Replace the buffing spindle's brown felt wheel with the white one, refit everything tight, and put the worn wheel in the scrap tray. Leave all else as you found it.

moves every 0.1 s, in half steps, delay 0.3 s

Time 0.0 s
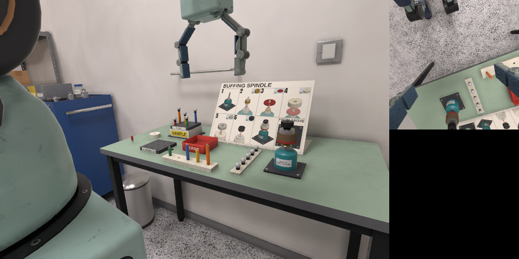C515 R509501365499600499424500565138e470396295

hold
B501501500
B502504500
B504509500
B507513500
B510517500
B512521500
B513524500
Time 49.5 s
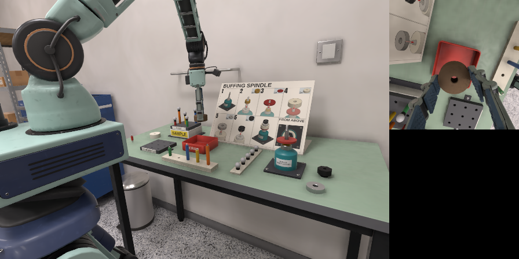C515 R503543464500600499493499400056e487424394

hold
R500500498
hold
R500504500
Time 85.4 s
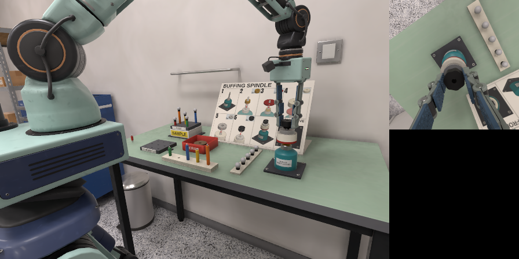C515 R569539404499600500445499584035e498426376

R502498500500604498500
R502498500500606498500
R502498500500608498500
R502498500500606498500
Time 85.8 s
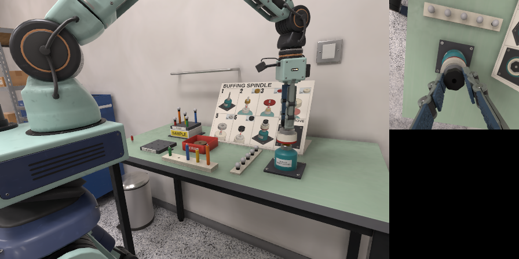C515 R569539404499600500524500597035e496426382

R502498500500606498500
R502498500500604498500
R502498500500606498500
R502498500500608498500
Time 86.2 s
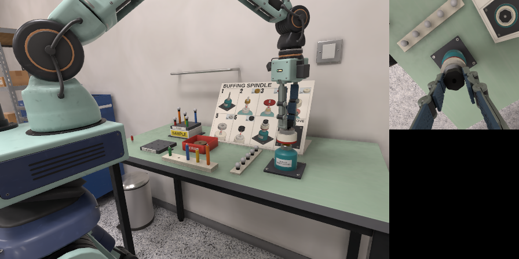C515 R570539404499600500592500539035e493428390

R502498500500608498500
R500498500500606498500
R500498500500606498500
R500498500500610498500
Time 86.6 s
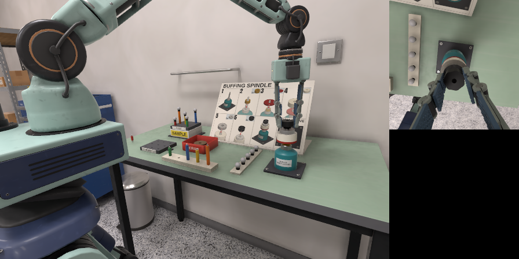C515 R570539404499600500595501470035e492430395

R500498500500600498500
R500498500500574498500
R500498502500546498515
R500498502500520498511
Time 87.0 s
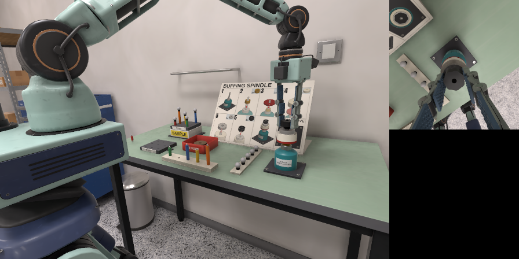C515 R570539404499600500544500410035e490433401

R500500500500506500500
R498502498
hold
hold
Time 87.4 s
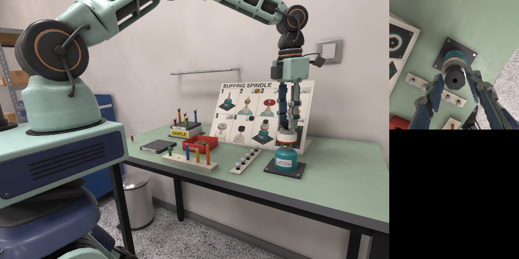C515 R570538404500600500515500401046e489434404

R500500500500454500500
R500500500500408500500
R500500500500394500500
R500500500498394500500
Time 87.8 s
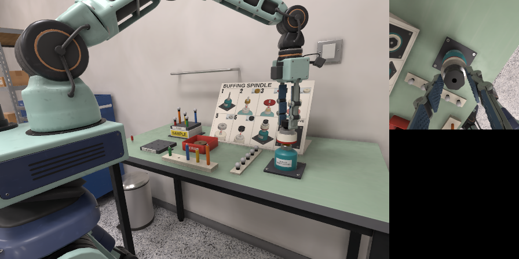C515 R570539404500600500528500404046e489434403

R502500500498396500500
R502498500500394500500
R500500498500394500500
R500500498500394500500
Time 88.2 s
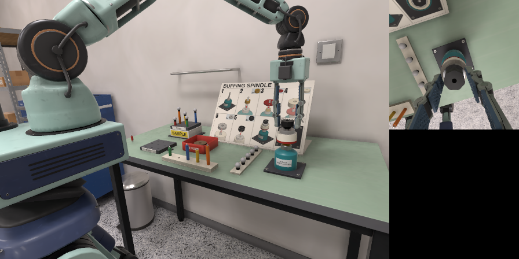C515 R570539404500600499584500446046e491431399

R500500500500394500500
R500500500500394500500
R498500500500394500500
R500500500498392500500
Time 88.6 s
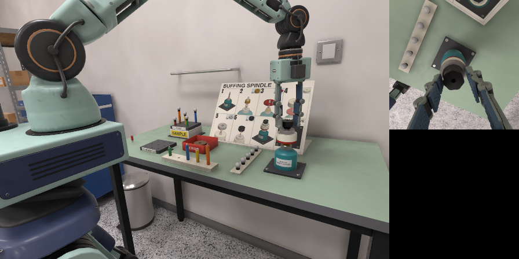C515 R570539404500600500597500524046e493428392

R500500500498394500500
R500500500500394500500
R500500498500396502500
R500500500498392500500e513498464
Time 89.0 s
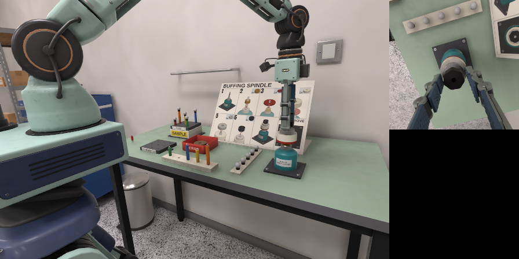C515 R570539404500600500549500587046e494427386

R500500500498392500500
R500498498500394500500
R500500500500394500500
R500500500500392500500
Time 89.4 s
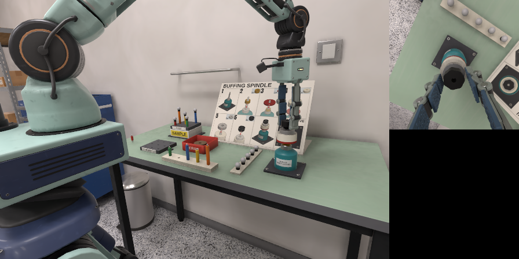C515 R570539404500600500470500595046e497426379

R500500500498394500500
R500500500498396500500
R498502500498392500500
R500500498500392500500
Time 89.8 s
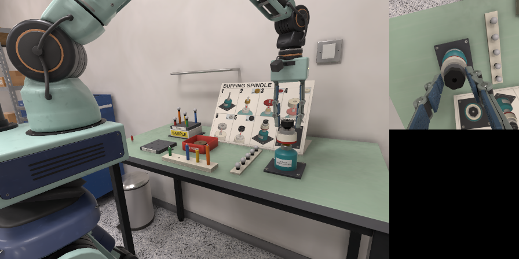C515 R570538404500600500410500544046e499426372

R500500500500394502500
R500500500498394500500
R500502500498396500500
R500500500500396500500
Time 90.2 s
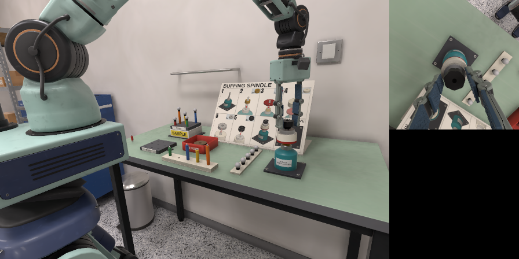C515 R570538404500600500407500464046e501427367

R500500500500394500500
R500500500500394500500
R500500500500396500500
R500502500500400500500
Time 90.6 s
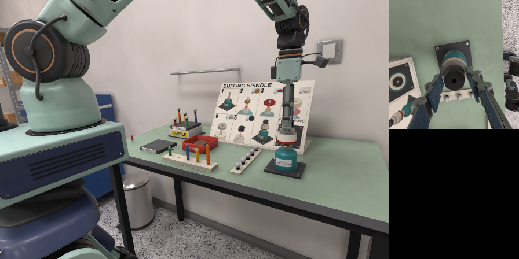C515 R570539404500600500462500407046e504429361

R500502500500424500500
R500500500500456500500
R500500500500480500500
hold
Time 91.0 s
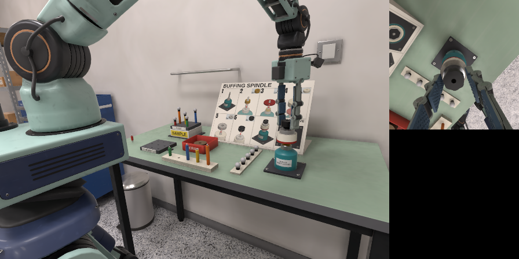C515 R570539404500600500537500407046e506432355

hold
R500500500500502500460
R500500500500502500460
R500500500500500500460
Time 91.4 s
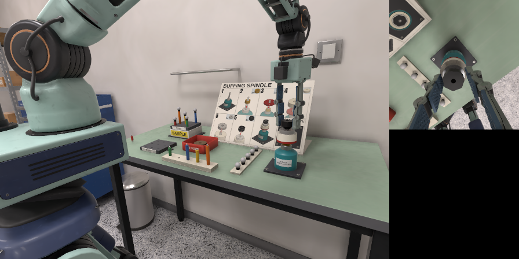C515 R570539404500600500550500413046e507433354

R500500498498500500462
hold
R500500498500500500500
hold
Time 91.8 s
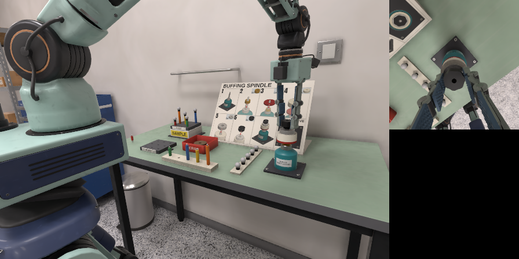C515 R570539404500600500549500413036e507433354

hold
R500500498500546500500
R500500498500590500500
R500500498500604500500
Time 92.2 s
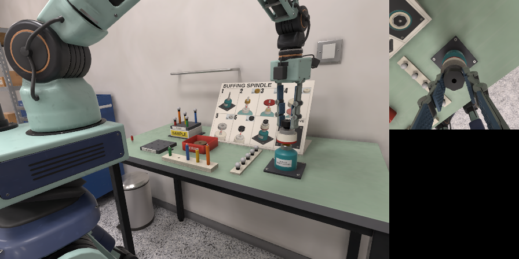C515 R570539404500600500549500413035e507433354

R500500498500608500500
R500500498500608500500
R500498500502606500500
R500498500502608500500e491490521
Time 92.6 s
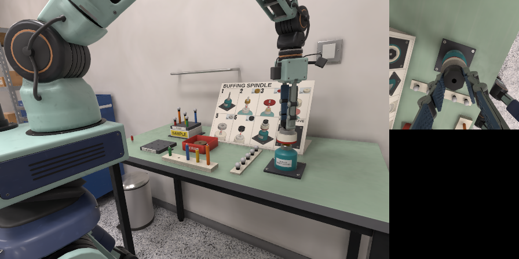C515 R570539404500600500487500401035e505431358

R500498500500608500500
R500498500500606498500
R502498500500606498500
R502498500502608498500
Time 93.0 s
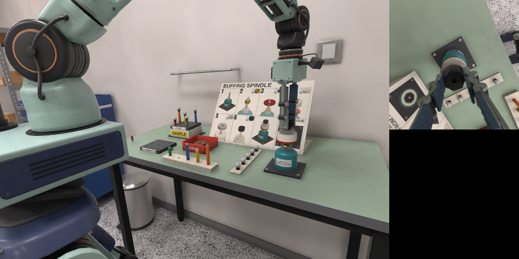C515 R570539404499600500419499441035e503428363

R502498500502608498500
R502498500500606500500
R502498500500608500500
R502498500500608498500
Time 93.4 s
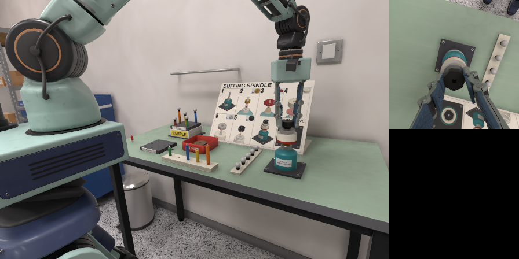C515 R570539404500600500402500519035e501427369

R502498500500608500500
R502498500502606500500
R502498500500606498500
R502498500502606498500
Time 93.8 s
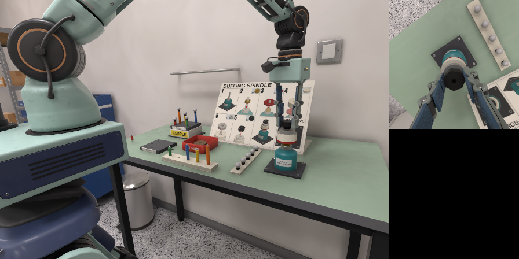C515 R569539404500600500446500584035e498426376

R502498500502606498500
R502498500502606498500
R502498500502606498500
R502498500502608498500
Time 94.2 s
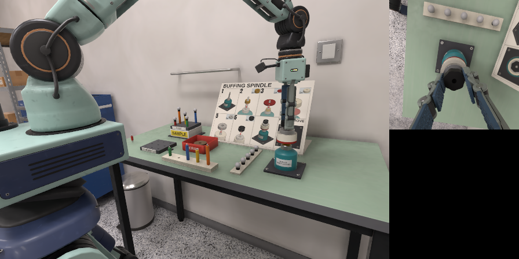C515 R569539404499600500534501594035e495427384

R502498500500606498500
R502498500500606498500
R502498500500606498500
R500498500500606498500
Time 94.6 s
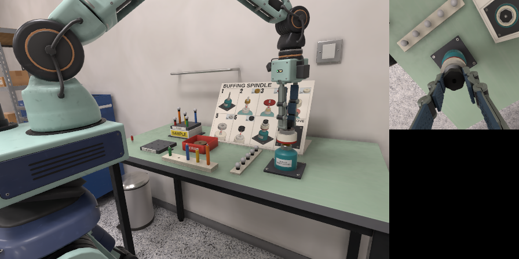C515 R570539404499600500592501540035e493428390

R500498500500606498500
R500498500500606498500
R500498500500604498500
R500498500500606498500
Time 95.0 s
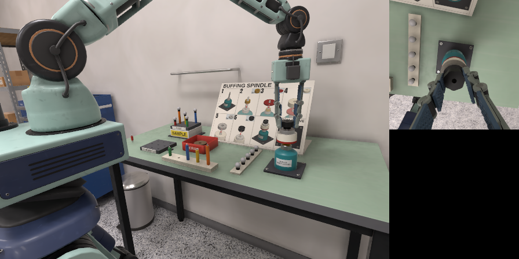C515 R570539404499600500595501469035e492430395

R500498500500600498500
R500498500500576500500
R500498500500544500515
R500498500500520500511
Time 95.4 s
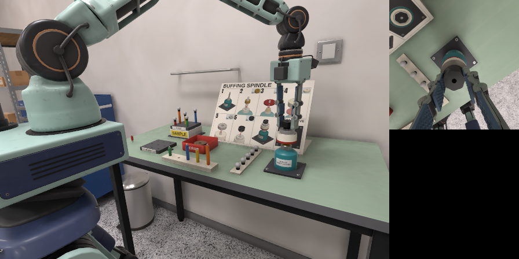C515 R570539404500600500544500410035e490433401

R498500500500506500500
R498502500
hold
hold
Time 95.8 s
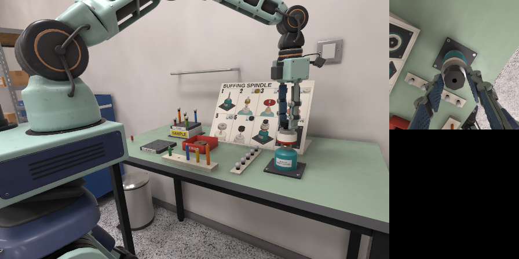C515 R570539404500600500515500401046e489434404

hold
R500502500500454500500
R500500500500408500500
R500498498498394500500
R500500498498394500500
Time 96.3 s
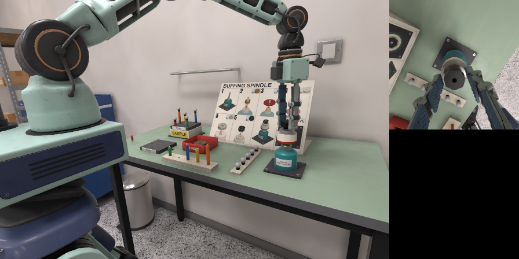C515 R570539404500600500520500402046e489434404

R500500500500392500500
R502500500500394500500
R500500500500394500500
R500500500500394500500
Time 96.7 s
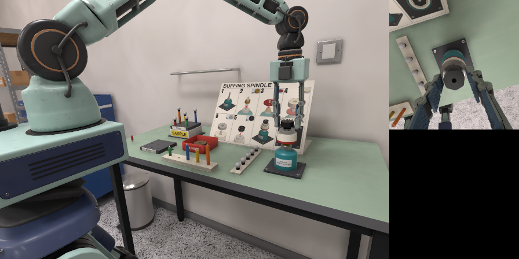C515 R570539404500600500585500447046e491431399

R500498498498394500500
R500500500498392500500
R500500502500392500500
R500500500500394500500
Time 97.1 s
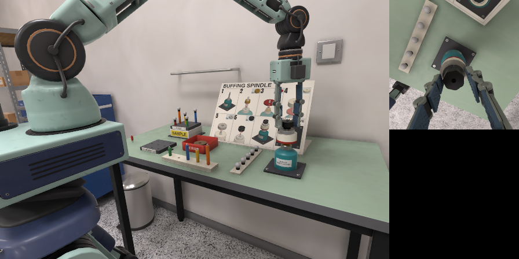C515 R570539404500600500597500525046e493428392

R500500498500396500500
R500500500498392500500e513496464
R500500500498392500500
R500500498500394500500
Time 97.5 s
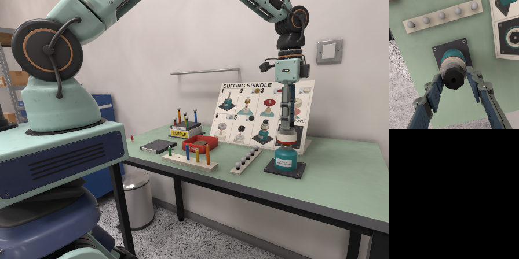C515 R570539404500600500548500588046e494427386

R500500500500394502500
R500500500498394500500
R500500500498394500500
R500500500500394500500
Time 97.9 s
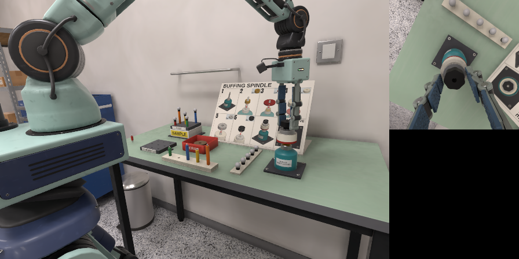C515 R570539404500600500458500591046e498426377

R500500500500396500500
R500500500500392500500
R500500500498392500500
R500502498498394500500
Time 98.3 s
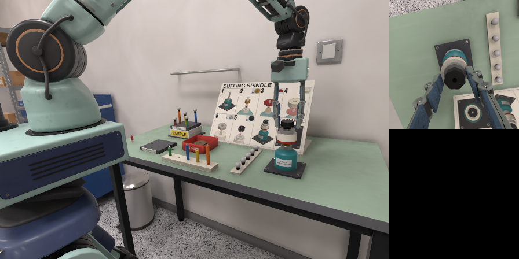C515 R570539404500600500405500532046e500426371

R500502500498396500500
R500500500500398500500
R500498500500424500500
R500500498500456500500
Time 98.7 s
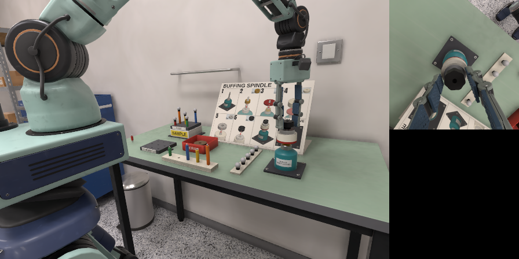C515 R570539404500600500408500462046e502427367

R498502500500480500500
hold
hold
R500500500500500500460
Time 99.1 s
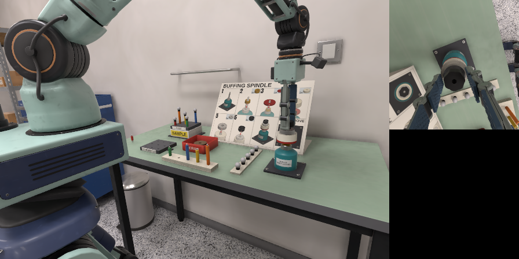C515 R570539403500600500437500422046e503429362

R502500500500500500460
R500500500500500500460
R500500500500500500461
hold
hold
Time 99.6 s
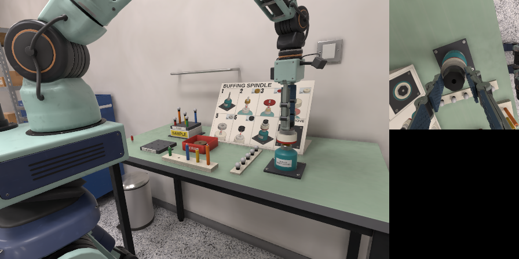C515 R570539404500600500438500422039e503429362

hold
hold
R500500500500548502500
R500500500500594502500
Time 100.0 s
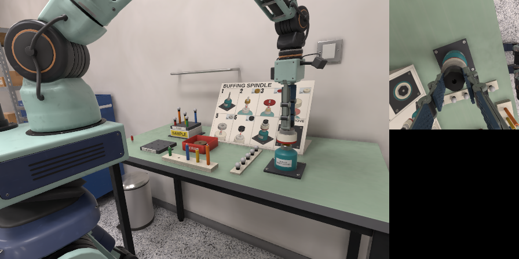C515 R570539404500600500438500422034e503429362

R500500502500608500500
R500500502502610500500
R500500502502610500500
R502500502502610500500
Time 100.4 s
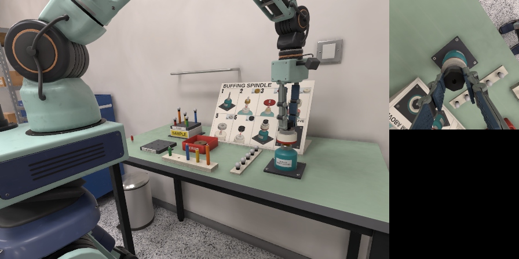C515 R570539403500600500410500457034e502428365

R502500502502608500500
R504500503502610500500
R504500503502612500500
R504500503502610498500
